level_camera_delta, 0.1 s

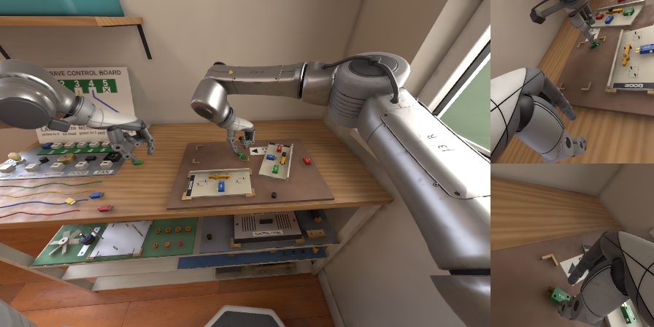R -17 363 501, 0 100 0, 79 0 61, 15, tips 15 29 134, 17 72 135, 7 47 81, -11 43 71. L -305 298 378, 0 100 0, -68 0 -73, 15, tips 15 -28 134, 16 -73 135, 7 -47 80, -11 -43 71. Camera 416, 0 66 75, 100 0 0

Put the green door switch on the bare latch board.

R500504500500500500501t500500500i500500500m500500499r500500500 L500500500500500500499t500499500i500500500m500500500r500500500
